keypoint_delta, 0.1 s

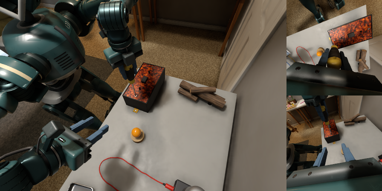R -176 367 155, 39 57 72, 87 1 -49, 46. L -95 379 361, 0 100 0, 84 0 53, 33. Base. Camera 628, -9 82 56, 99 11 0

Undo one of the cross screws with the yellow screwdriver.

R500500500 L500505500473500482528500517 B500500500
